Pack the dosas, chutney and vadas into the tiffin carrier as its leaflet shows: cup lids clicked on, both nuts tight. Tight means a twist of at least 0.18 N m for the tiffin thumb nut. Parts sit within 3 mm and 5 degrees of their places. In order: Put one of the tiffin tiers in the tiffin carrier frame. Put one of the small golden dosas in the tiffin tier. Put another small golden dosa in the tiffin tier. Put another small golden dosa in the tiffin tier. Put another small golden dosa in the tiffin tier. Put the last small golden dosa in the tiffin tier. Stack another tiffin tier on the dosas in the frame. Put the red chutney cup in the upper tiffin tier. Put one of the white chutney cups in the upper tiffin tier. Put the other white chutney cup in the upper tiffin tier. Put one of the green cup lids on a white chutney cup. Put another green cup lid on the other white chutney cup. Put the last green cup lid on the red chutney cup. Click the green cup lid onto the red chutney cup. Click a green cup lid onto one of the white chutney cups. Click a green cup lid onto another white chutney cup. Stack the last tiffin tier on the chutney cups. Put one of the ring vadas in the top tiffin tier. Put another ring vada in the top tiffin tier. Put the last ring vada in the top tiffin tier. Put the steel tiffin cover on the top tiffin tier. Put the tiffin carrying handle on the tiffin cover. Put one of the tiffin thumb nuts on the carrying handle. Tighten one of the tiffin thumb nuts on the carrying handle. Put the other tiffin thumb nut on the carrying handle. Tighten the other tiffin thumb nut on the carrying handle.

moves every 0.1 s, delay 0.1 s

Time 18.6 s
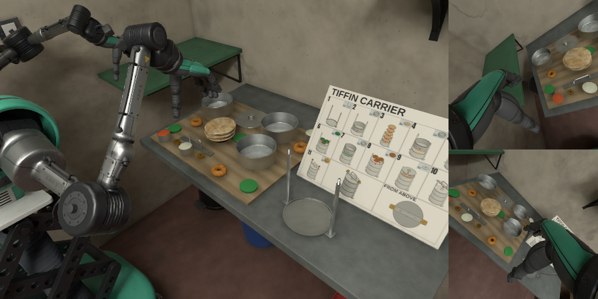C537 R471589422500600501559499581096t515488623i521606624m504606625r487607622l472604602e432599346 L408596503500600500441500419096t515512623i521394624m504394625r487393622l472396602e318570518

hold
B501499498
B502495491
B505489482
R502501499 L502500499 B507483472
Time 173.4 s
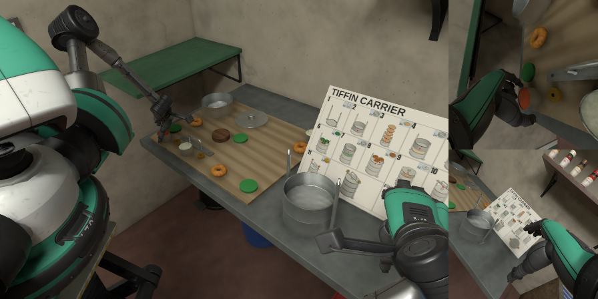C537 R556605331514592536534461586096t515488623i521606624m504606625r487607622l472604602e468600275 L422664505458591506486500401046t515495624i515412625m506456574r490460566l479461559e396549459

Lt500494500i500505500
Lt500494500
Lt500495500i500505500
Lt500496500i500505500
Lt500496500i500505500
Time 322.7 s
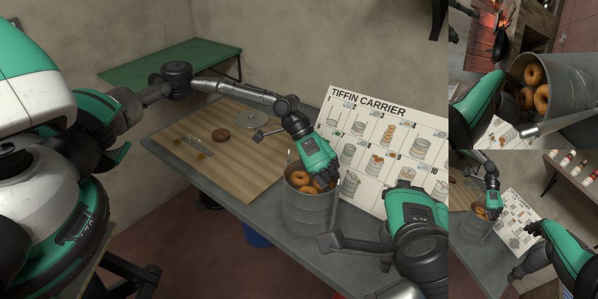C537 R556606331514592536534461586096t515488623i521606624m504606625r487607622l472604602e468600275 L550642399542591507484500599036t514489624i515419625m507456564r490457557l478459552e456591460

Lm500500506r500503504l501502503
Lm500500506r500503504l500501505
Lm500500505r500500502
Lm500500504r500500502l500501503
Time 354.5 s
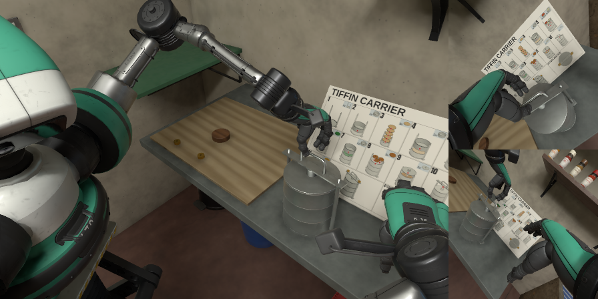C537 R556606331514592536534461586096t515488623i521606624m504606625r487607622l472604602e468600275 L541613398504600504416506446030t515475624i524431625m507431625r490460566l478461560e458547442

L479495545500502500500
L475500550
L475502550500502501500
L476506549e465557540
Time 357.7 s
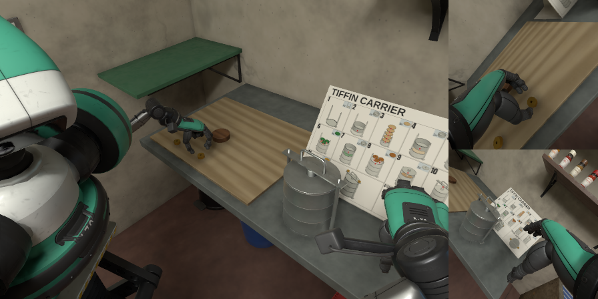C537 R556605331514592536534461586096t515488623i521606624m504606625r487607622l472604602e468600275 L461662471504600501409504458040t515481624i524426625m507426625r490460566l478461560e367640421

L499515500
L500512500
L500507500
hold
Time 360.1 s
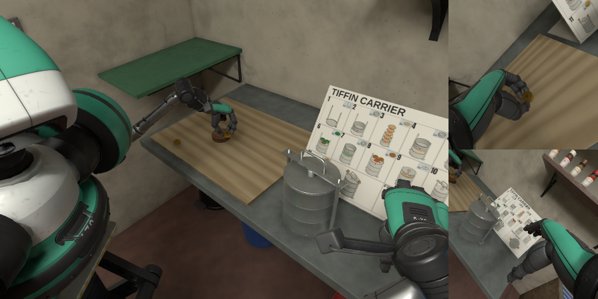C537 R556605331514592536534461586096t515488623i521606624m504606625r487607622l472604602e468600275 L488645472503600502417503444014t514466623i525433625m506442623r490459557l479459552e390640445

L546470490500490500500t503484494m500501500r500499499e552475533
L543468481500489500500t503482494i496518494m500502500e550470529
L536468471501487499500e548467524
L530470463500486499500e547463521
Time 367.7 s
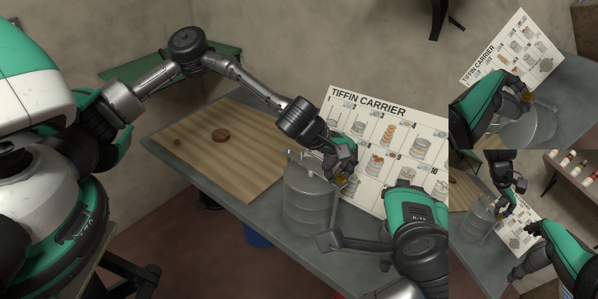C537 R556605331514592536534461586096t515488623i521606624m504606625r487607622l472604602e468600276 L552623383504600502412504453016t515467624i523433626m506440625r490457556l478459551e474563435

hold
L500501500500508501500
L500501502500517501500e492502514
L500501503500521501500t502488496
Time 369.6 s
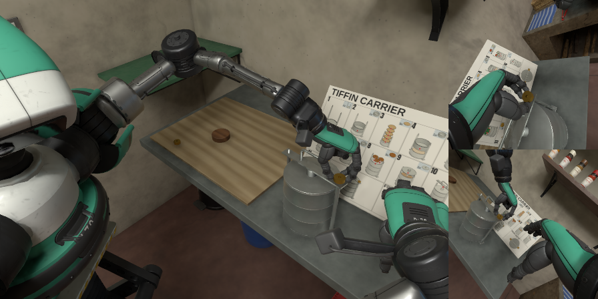C537 R556605331514592536534461586096t515488623i521606624m504606625r487607622l472604602e468600276 L553623384503600500400503509019t514469624i525431626m506439625r490457556l478459551e467567447

L499500496500467500500t500504500i500497500m500496500e513488477
L500499497501458500500i500499500m500496500e517486468
L500498498501454499500t500501500
L500498499501452499500t501501500m500496500r500501502l500501501
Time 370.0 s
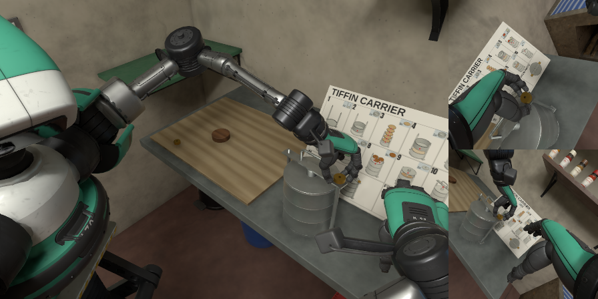C537 R556605331514592536534461586096t515488623i521606624m504606625r487607622l472604602e468600276 L553624383503600501405503469026t514473624i525429626m506435625r490457556l478459551e472564439

L500499499501451500500i499501500r501503504l500501503e520498454
L501499499500451500500t501502501m500498500r500502506l501503504
L501499498501451499500t501499501i499505500m500503500r500501508l501502508e516506451
L500499498501452499500t500497501i500507500m500505500l501501506
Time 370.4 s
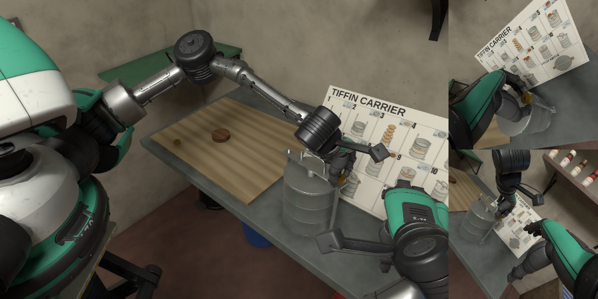C537 R556606331514592536534461586096t515488623i521606624m504606625r487607622l472604602e468600276 L553624382502600502445503417029t515474624i524431626m506431625r490460560l478460554e480563422

L500498498501455500500t500495500m500505500
L500499499500471500500i500503499m500501499
Lt502487496i498507497m500504498r500500498l500499499
L499499500500498500500t503479493i498512496m500509496r500500497l501500497
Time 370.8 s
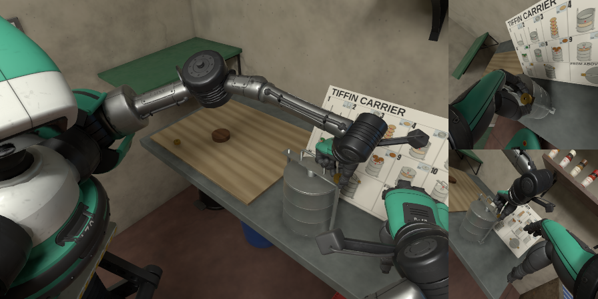C537 R556606331514592536534461586096t515488623i521606624m504606625r487607622l472604602e468600275 L553624382500600504500504400022t514472625i524436626m506435625r490460566l479461560e485568405

Lt503479492i498512496m500510496r500500497l501500497
Lt503477492i498514496m500510496r500500497l501500497
L499499501500504500500t503478493r500500497
L499499501500524500500t502486496i498510497m500507498r500500497l500500498e494487523
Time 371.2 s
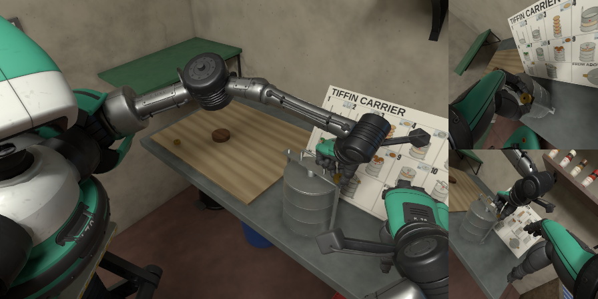C537 R556606331514592536534461586096t515488623i521606624m504606625r487607622l472604602e468600275 L553624382500600504502504400018t515469624i525436625m506437624r490460563l479461556e485569404

L499499502500545500500t502487496i498509497m499506498r500500497l500500498
L498499502500557500500t502488497i498508498m499505499l500499498e482480555
L499500502500559501500t502486496r500499497l500499498
L499500501500559501500i498509497l500499498
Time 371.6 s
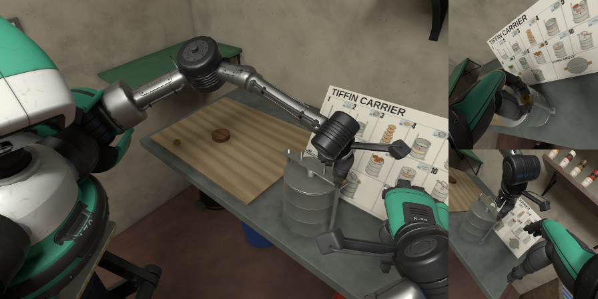C537 R556605331514592536533461586096t515488623i521606624m504606625r487607622l472604602e468599276 L553623382502600503452504412019t516471624i524437626m506438625r490460559l479461554e481563418

L499500501499559501500t499485495e474505556
L499500501499560500500t499486496r500499499l500499499
L499500501499559500500
L500500501499554500500e482516531
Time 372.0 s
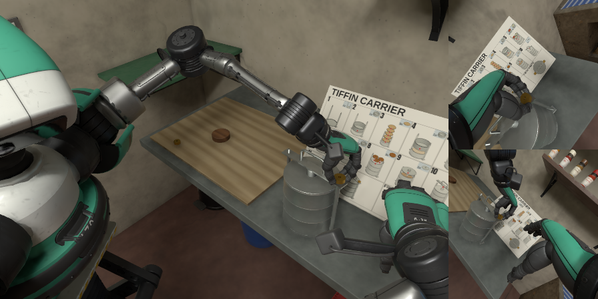C537 R556606331514592536534461586096t515488623i521606624m504606625r487607622l472604602e468600276 L553623382503600501403503477018t516470624i524436626m505437625r490459557l478459552e471564440

L500500501499549500500t499486496i498511497m501506497r499499499l500499499
L501500500499538499500
L501500501499520499500r500499499
L500500501499506500500
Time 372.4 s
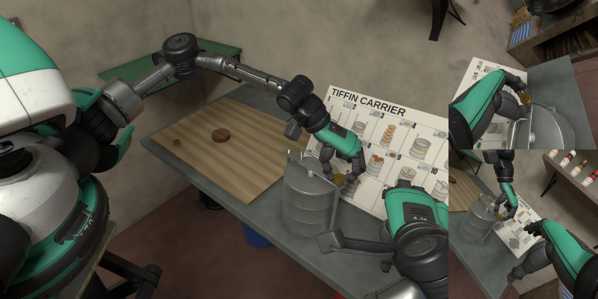C537 R556605331514592536534461586096t515488623i521606624m504606625r487607622l472604602e468599276 L553623382504600499410504543019t515470624i524436626m506437625r490458556l478458551e466570449

Lt500488497i499508498m500504499r500499500
L500500500t500490497
Lt500494499i499504499m500502500
Lt500499500i499500500m500501500r500501500
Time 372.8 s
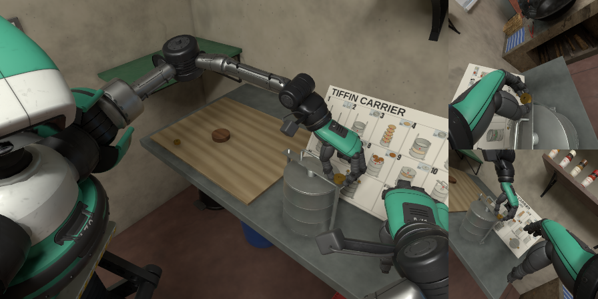C537 R556605331514592536534461586096t515488623i521606624m504606625r487607622l472604602e468600276 L553623382504600498412504548019t515470624i524436626m506437625r490457556l478458550e466571450

L499500500500492500500t500501500i500499500m500499500
L499500500501475501500t500501500i500499500
L499500500501461500500t500502500i500498500m500498500
L499500500500451500500t500503499i499498499m500498499
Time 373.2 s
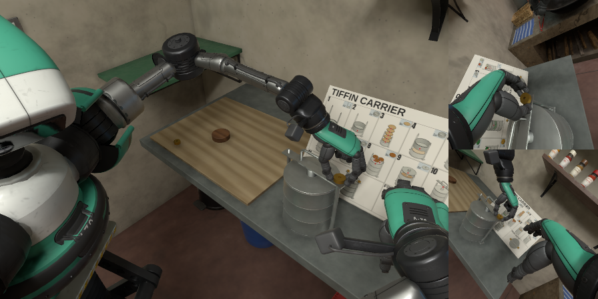C537 R556606331514592536534461586096t515488623i521606624m504606625r487607622l472604602e468600276 L553624382503600499404503528023t515472624i524434626m506435625r490458556l478458550e466570449

L499499500500445499500t500503500i499497500m500497499
L500499499501442499500i500498500e523483457
L500499499501441500500m500499500
L500499498501440500500r500501504l500502504
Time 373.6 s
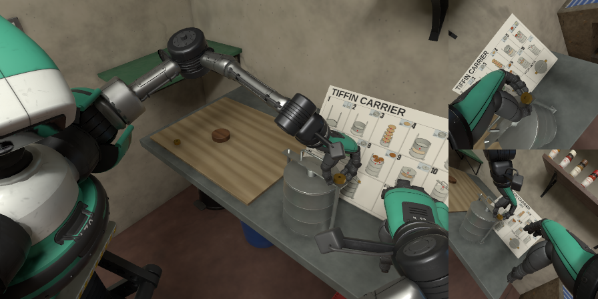C537 R556605331514592536534461586096t515488623i521606624m504606625r487607622l472604602e468600276 L553624383503600501412504453029t514475624i524431626m506432624r490458556l478458550e473564438

L500500498501440500500t501498500i500504500m500500501r500502510l501503509e523503442
L500499498501440500500t501494500i500507500m500504501
L500499498501443500500
L499500498500478501500t500499500m500505500e507507476
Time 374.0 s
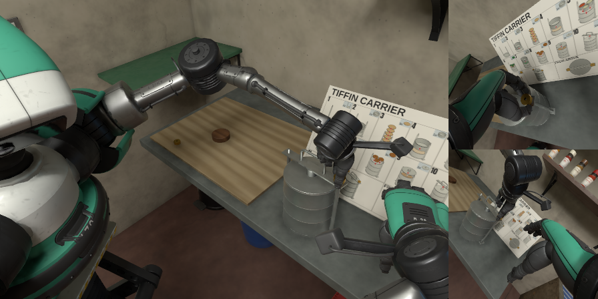C537 R556606331514592536534461586096t515488623i521606624m504606625r487607622l472604602e468600276 L553623382502600503476504403024t515473625i524436626m506434626r490460565l479461559e482565415

L499501500500522501500t501492498i499505498m500503499
L498499502500551501500t502483495i498510497m500507497r500500497l500500498e485483548
L497500502500558500500t502480493i498510496m500507496l501500497
L498500502500559501500t501479493i498512496m499508496r500500497
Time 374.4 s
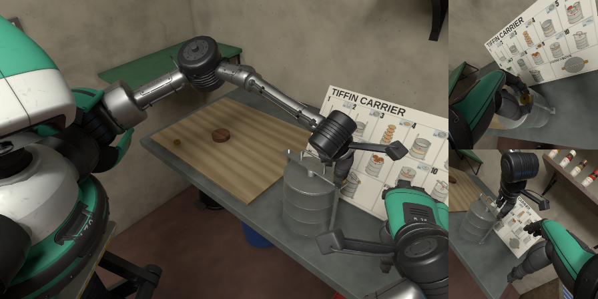C537 R556606331514592536534461586096t515488623i521606624m504606625r487607622l472604602e468599276 L553624382502600503448504415019t517471624i524437626m506437625r490460564l479461558e481564417

L499500501500558501500t499480493m499507497r500500497l501499497e475501554
L499500502500559501500i498513496m500508497r500500497
L499500502499559500500r500500497l500500498
L500500502499555500500t500482494r500499497l500500498e480517535
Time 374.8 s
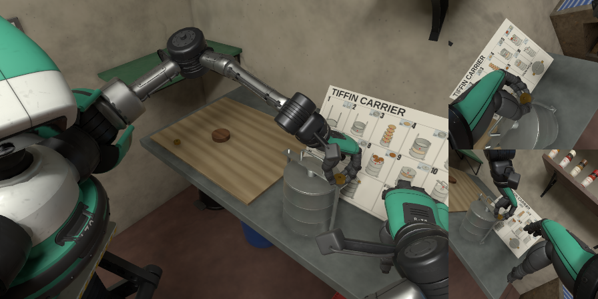C537 R556605331514592536534461586096t515488623i521606624m504606625r487607622l472604602e468600275 L553624382503600502402503481018t516469624i525437626m506436625r490460561l479460555e472564438

L500500501499550500500
L500500501499541500500t500489497i498507498m500505498r500500499
L500500501499523500500t500498500i500501500m500501500r500501501l500500501
L500500501499501500500t500501500i500499500m500499500
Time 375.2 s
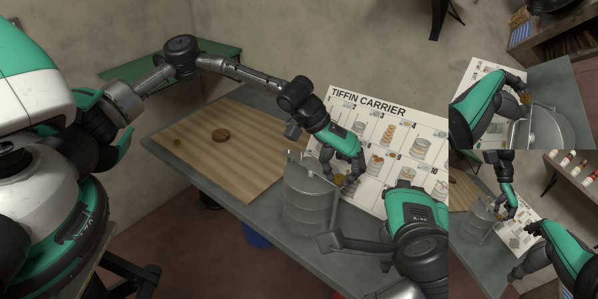C537 R556606331514592536534461586096t515488623i521606624m504606625r487607622l472604602e468600276 L553624382503600499410503543019t515470624i525437626m506436625r490460558l479460553e466571449

L499500500500477500500t500501500i500499500m500499500r500500501
L499500500500461500500t500501500i500498500m500498500
L500499500500451500500t500502500i500498500m500498500
L500500500500445500500t500503499i500498499m500498499
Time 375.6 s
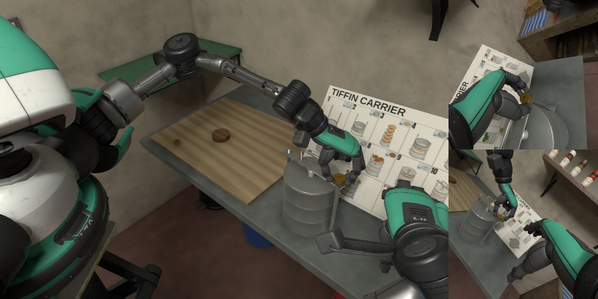C537 R556605331514592536534461586096t515488623i521606624m504606625r487607622l472604602e468600276 L553624382503600500400503509024t515472624i525433626m506433625r490460560l479460554e467569447

L500499499501442499500
L500499498501441499500t500501500m500500499
L500499498501441500500i499498500m500500501r500500502l500500502e524495446
L500499498501442500500t500501501i499501500r500500506l500501506e522498441
